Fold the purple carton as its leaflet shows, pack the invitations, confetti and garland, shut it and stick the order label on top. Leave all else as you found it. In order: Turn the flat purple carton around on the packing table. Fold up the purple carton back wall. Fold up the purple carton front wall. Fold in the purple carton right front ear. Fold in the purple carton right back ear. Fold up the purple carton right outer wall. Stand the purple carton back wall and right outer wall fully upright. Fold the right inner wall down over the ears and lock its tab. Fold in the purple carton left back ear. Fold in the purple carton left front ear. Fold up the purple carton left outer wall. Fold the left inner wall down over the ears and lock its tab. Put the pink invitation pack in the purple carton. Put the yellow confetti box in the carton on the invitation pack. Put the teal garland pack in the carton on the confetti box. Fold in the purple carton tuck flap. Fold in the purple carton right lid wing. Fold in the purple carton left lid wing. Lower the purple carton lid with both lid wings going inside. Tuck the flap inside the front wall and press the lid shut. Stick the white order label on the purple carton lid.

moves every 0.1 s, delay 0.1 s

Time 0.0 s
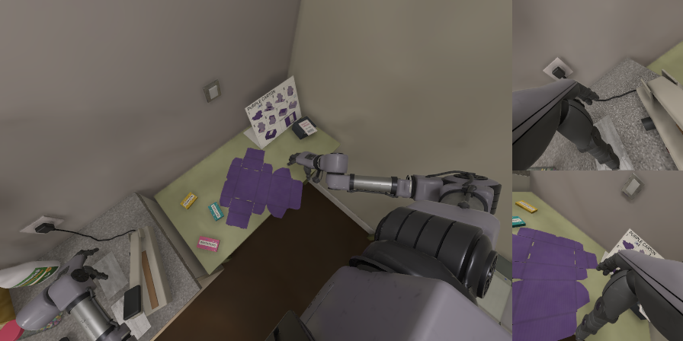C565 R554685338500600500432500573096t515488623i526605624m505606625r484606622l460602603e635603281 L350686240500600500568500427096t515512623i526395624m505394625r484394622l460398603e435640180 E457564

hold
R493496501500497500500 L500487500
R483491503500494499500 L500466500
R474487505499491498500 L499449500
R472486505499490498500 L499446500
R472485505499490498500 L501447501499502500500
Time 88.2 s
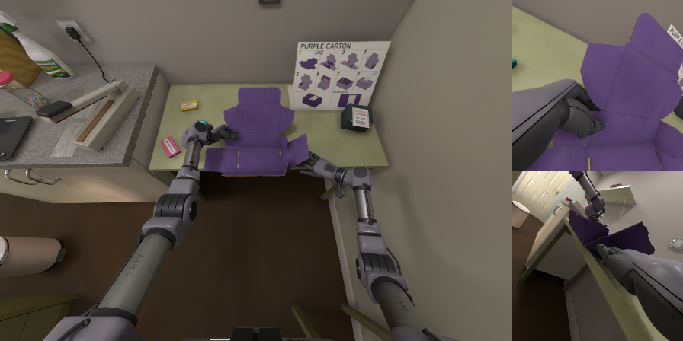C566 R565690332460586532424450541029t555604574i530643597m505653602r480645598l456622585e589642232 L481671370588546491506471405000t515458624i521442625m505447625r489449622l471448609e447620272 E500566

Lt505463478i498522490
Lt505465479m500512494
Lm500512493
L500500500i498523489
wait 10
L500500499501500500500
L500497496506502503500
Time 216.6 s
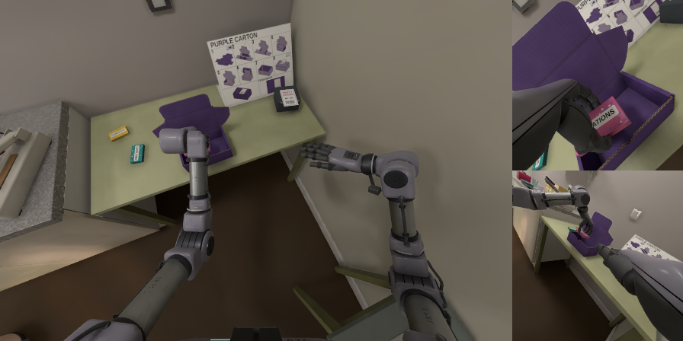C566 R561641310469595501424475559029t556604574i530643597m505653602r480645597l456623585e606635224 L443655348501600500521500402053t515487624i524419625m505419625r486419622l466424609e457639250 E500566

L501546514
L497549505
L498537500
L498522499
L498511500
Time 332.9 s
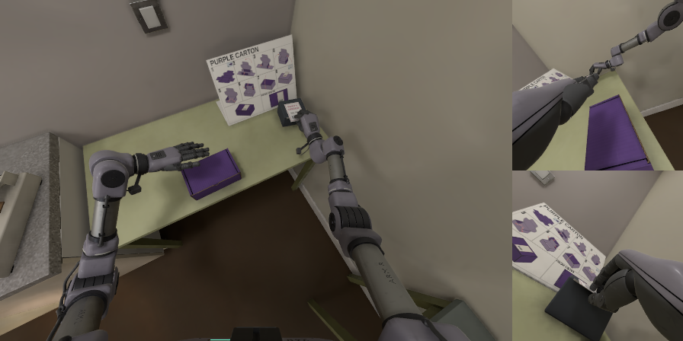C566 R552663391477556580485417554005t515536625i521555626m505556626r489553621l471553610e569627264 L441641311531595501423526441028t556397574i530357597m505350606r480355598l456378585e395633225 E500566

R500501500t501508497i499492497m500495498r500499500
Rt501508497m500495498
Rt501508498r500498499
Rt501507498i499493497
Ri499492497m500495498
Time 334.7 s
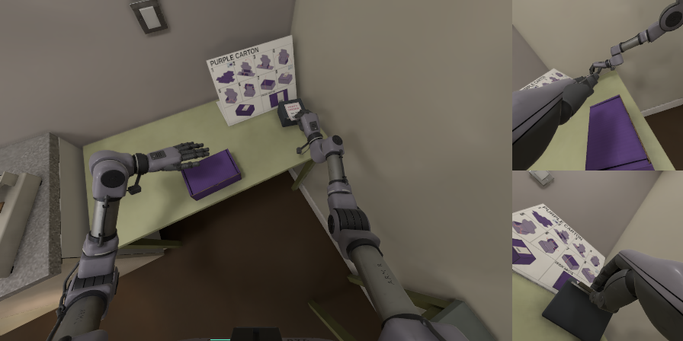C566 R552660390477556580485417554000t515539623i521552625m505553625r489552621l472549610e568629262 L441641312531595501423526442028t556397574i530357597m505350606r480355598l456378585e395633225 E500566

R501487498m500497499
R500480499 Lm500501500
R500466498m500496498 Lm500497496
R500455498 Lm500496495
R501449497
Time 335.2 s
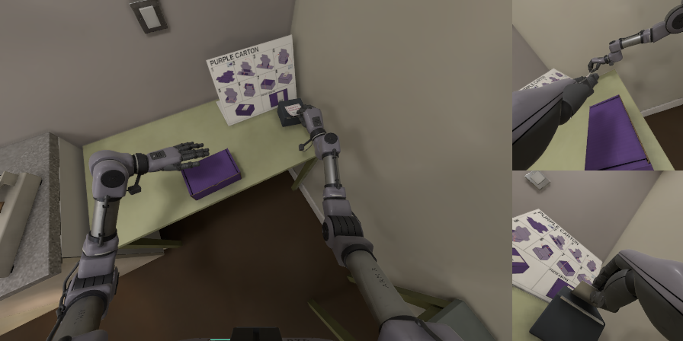C566 R553650389477556580485417554000t515540623i521551625m505552625r489551621l472549610e564633258 L441641311531595501423526441027t556397574i530357597m505352608r480355598l456378585e395633225 E500566

R501452498
R502470499
hold
hold
hold
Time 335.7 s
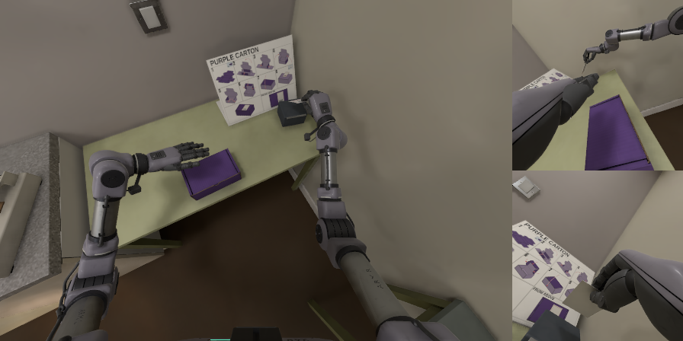C566 R553633388477556580485417554000t515539623i521551625m505551625r489551621l472549610e560634257 L441641311531595501423526441028t556397574i530357597m505350606r480355598l456378585e395633225 E500566

hold
hold
B497503502
B490509506
B480518511
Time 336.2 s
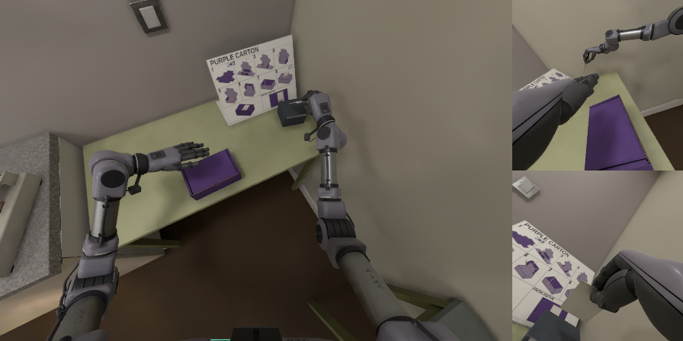C566 R553633388477556580485417554000t515539623i521551625m505551625r489551621l472549610e560634257 L441641312531595501423526442028t556397574i530357597m505350606r480355598l456378585e395633225 E500566

B470526516
B461534521
B456539524
B452543527
R499500499 B449544528
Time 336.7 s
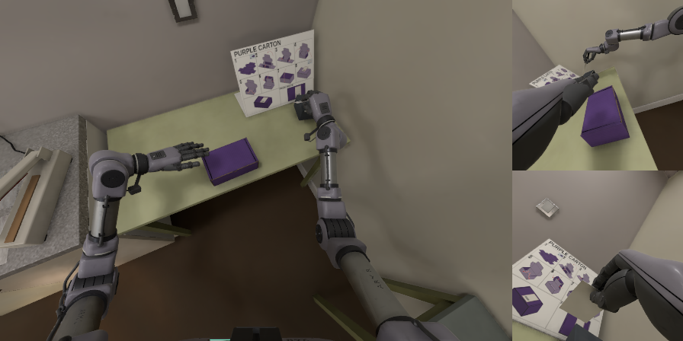C566 R553633388477556580485417554000t515539623i521551625m505551625r489551621l472549610e560634257 L441641311531595501423526441028t556397574i530357597m505350606r480355598l456378585e395633225 E500566

B450543527
B451542527
B455539525
B460535522
B469528517
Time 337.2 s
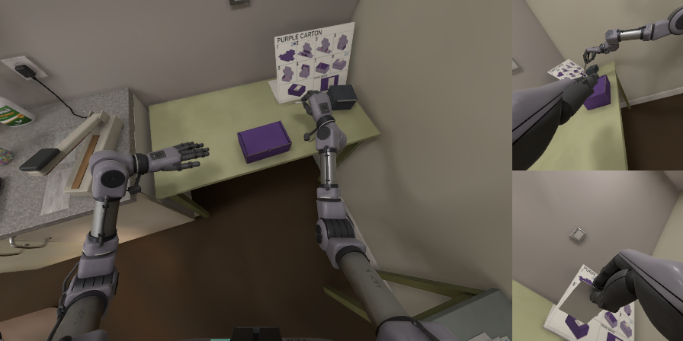C566 R553633388477556580485417554000t515539623i521551625m505551625r489551621l472549610e560634257 L441641311531595501423526441028t556397574i530357597m505350606r480355598l456378585e395633225 E500566

B479519512
B488511507
hold
Lm500501500
Lm500497496
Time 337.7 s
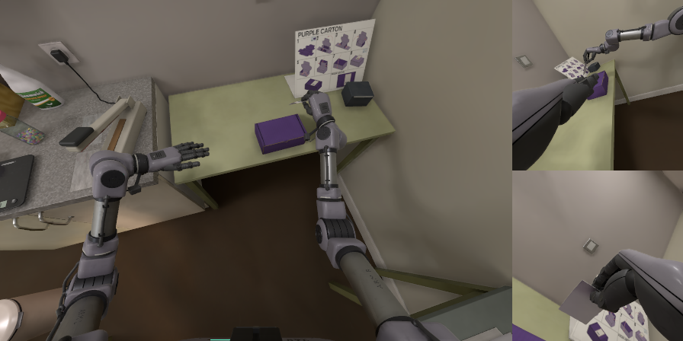C566 R553633388477556580485417554000t515539623i521551625m505551625r489551621l472549610e560634257 L441641311531595501423526441028t556397574i530357597m505350606r480355598l456378585e395633225 E500566

Lm500496495
hold
hold
hold
hold
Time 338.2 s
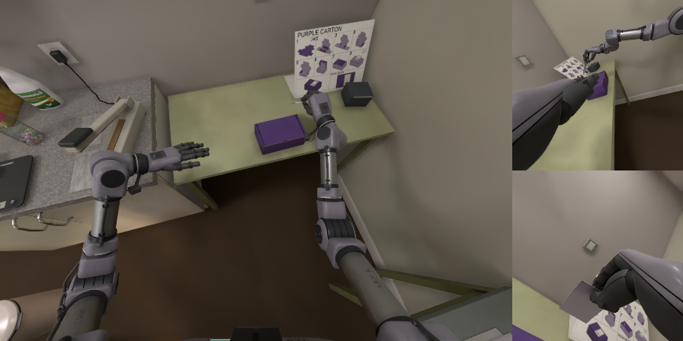C566 R553633388477556580485417554000t515539623i521551625m505551625r489551621l472549610e560634257 L441641311531595501423526441028t556397574i530357597m505350606r480355598l456378585e395633225 E500566

R489500491499499500500
R478501482498498499500
R471502477497498499500
R471502478497498499500
R472500478497498499500
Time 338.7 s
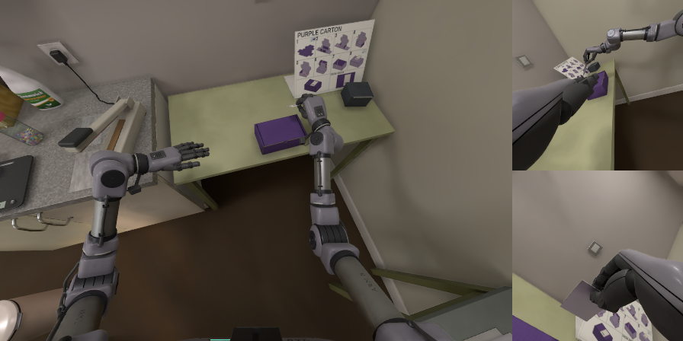C566 R546633382476558578483419556000t515539623i521551625m505551625r489551621l472549610e554638252 L441641311531595501423526441028t556397574i530357597m505350606r480355598l456378585e395633225 E500566

R474502479497498499500i500496499m500496498
R484509486
R494515493499499500500
R501518498
R502518498
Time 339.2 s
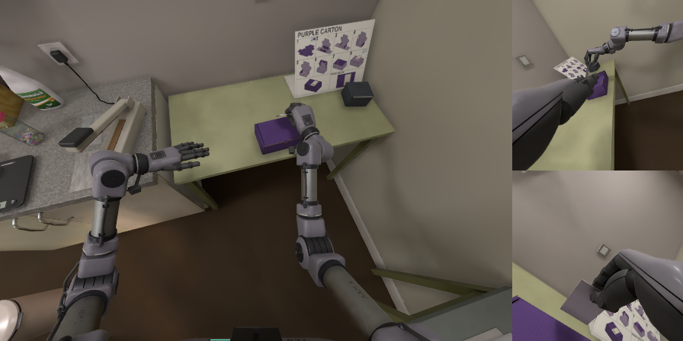C566 R536637374475561575481421558000t515539623i521551625m505551625r489551621l472549610e545641245 L441641311531595501423526441028t556397574i530357597m505350606r480355598l456378585e395633225 E500566

R501519498
R500519497
R502517494
R503515491
R503516489
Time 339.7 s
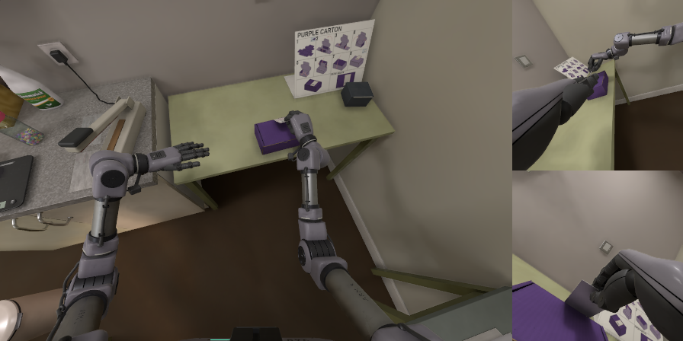C566 R536646372475561575481421558000t515539623i521551625m505551625r489551621l472549610e547643242 L441641311531595501423526442028t556397574i530357597m505350606r480355598l456378585e395633225 E500566

R503515490
R503516492
R503517493
R502518494
R501517495 Lm500501500
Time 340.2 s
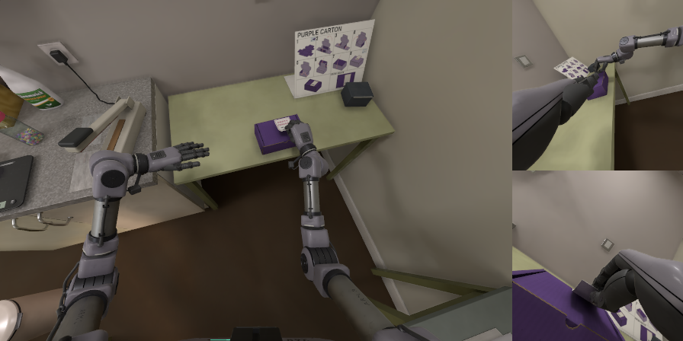C566 R538654367475561575481421558000t515539623i521551625m505551625r489551621l472549610e550646237 L441641311531595501423526441028t556397574i530357597m505350606r480355598l456378585e395633225 E500566

R500510498 Lm500497496
R500505499t501508497i500495498 Lm500496495
hold
hold
hold
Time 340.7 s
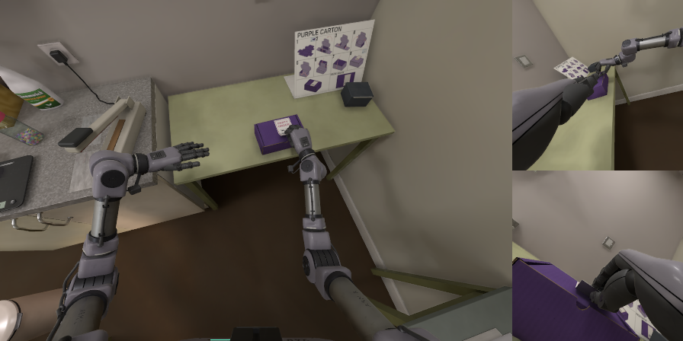C566 R538659366475561575481421558000t515539623i521551625m505551625r489551621l472549610e551646236 L441641311531595501423526441028t556397574i530357597m505350607r480355598l456378585e395633225 E500566

hold
R499500500500502500500
R498500499500504500500
R497500499500505500500
R497500499500505500500
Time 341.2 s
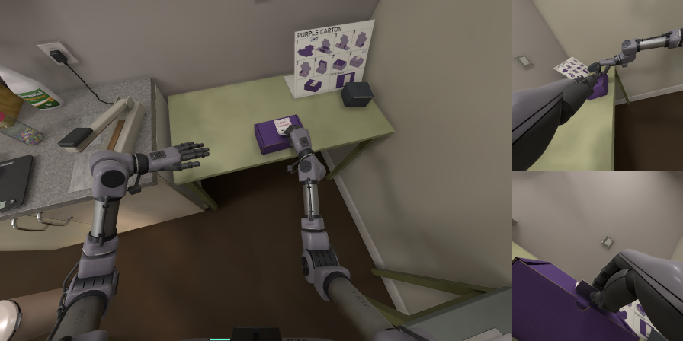C566 R538659366477561575482421559000t515539623i521551625m505551625r489551621l472549610e549646235 L441641311531595501423526441028t556397574i530357597m505350606r480355598l456378585e395633225 E500566

R498500500500505500500l500499499
R498500500500505500500
R498500500
hold
hold
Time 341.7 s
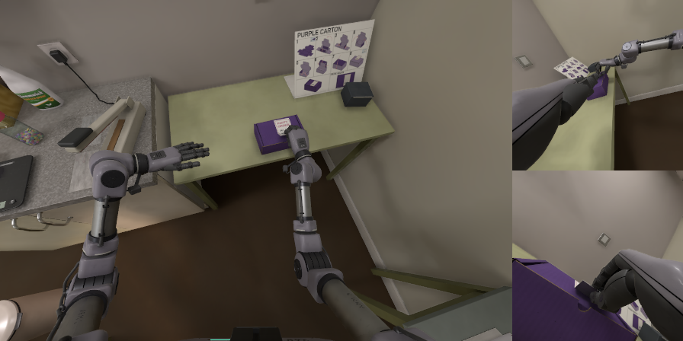C566 R537659366483561577487421560000t514539623i521550625m505551625r489551621l472549609e544646234 L441641311531595501423526441028t556397574i530357597m505350606r480355598l456378585e395633225 E500566

R500499501t501506498i500497499l499500500
Rt500502500i500499500m500499500
R500498501t500499500i500501500m500501500
R500498501r500501500l500501500
Rt500499500i500501500m500501500r500502500
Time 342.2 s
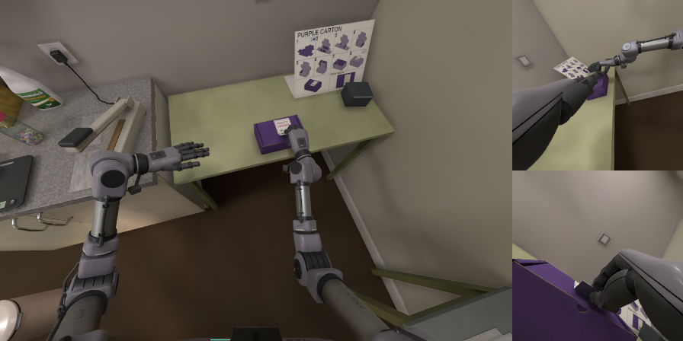C566 R537658366483561577487421560000t514538624i521551625m505551625r489551621l471549609e544646234 L441641311531595501423526441028t556397574i530357597m505350606r480355598l456378585e395633225 E500566

R500499502499500499500t500499500i500502500m500502500l500502500
R500499502494500498500t500496500i500503500m500504500r500504500l499503500
R499498502488500497500t500491500i501509500m500509500r499509500l498508500
R499498503485500497500t500486500i501513500m500512500r499512501l498512500 Lm500501500
R500498503485500497500t501482500i501514500m500513500r499513501l497514500 Lm500497496
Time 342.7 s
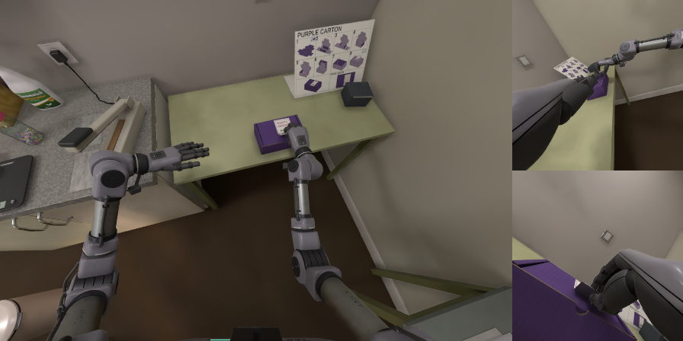C566 R537658367484568572485427566006t514534623i521555625m505556625r488556621l471553609e542645236 L441641311531595501423526441028t556397574i530357597m505350606r480355598l456378585e395633225 E500566

R500498502485500497500t501482500i501512501m500511501r499511501l497515500 Lm500496495
R500499501484501496500t500483500l498509500
R499501501484501496500t500485500l499506500
R499502501484500496500i500501500m500501500
R499502502484500496500t500489501
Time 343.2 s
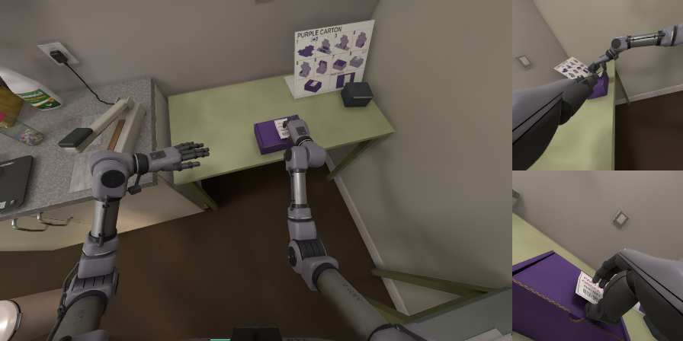C566 R537657367489585551482448583037t516519623i523571626m505571626r487572622l467571609e539641244 L441641312531595501423526442028t556397574i530357597m505350606r480355598l456378585e395633225 E500566

R499502502485500496500
R499503503485500497500t499493502
R499503503485500497500t499495502
R499503503484500496500t499497502
R499502503485500496500t499499501
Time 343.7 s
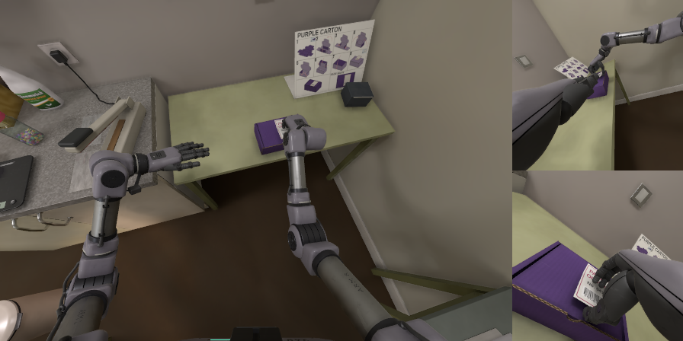C566 R537658368494597525479474594044t515512624i523572626m505571626r487572622l467573609e539633255 L441641311531595501423526441028t556397574i530357597m505350606r480355598l456378585e395633225 E500566

R499502502485500497500t499501500
R500502501485500497500t500502500
R500503501485500496500t500502500
R500502501486500496500t500503500
R500501500491500498500t500505499
